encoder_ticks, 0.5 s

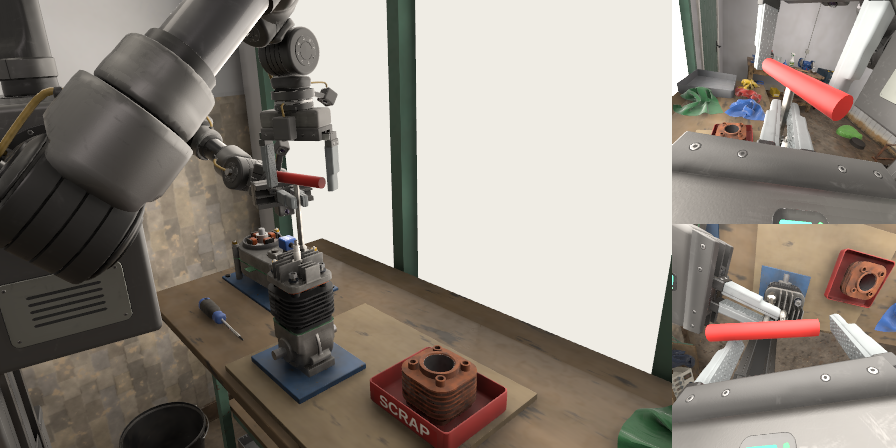R joints 134 -4 -107 104 -59 38 -14, 406 32 366, 0 -1 -100, 58 -81 1, 110. L joints 83 52 -112 125 15 23 -110, 406 55 326, -8 -100 4, -100 8 0, 10. Torso joints 821. Base. Camera 98 -724 565, 41 85 -32, 89 -46 -6
3577,2004,834,3233,1377,2480,1894,110,2994,2635,769,3468,2222,2314,801,10,821,0,0,2048

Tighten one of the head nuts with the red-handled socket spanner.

3558,1954,765,3075,1372,2526,1771,110,2995,2636,769,3471,2222,2312,801,8,821,0,0,2048
